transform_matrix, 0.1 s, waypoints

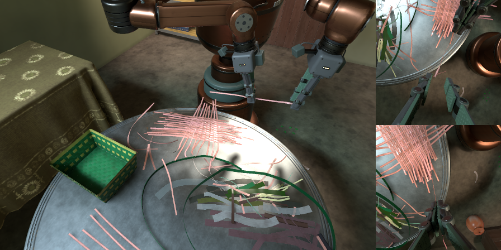R 502 -305 169, 21 15 -97, -60 80 -1, 0. L 612 -218 196, -12 -12 -98, -71 71 0, 31. Camera 939 -782 687, -61 32 -72, 50 87 -5
right matrix: -0.775 -0.598 0.206 0.502 -0.580 0.801 0.146 -0.305 -0.253 -0.006 -0.968 0.169; gripper: 0.000
left matrix: -0.696 -0.708 -0.122 0.612 -0.697 0.706 -0.124 -0.218 0.174 -0.001 -0.985 0.196; gripper: 0.031

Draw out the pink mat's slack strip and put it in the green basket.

right matrix: -0.750 -0.644 0.154 0.489 -0.636 0.765 0.102 -0.368 -0.183 -0.021 -0.983 0.168
left matrix: -0.694 -0.709 -0.124 0.603 -0.698 0.705 -0.122 -0.209 0.174 0.002 -0.985 0.232; gripper: 0.075
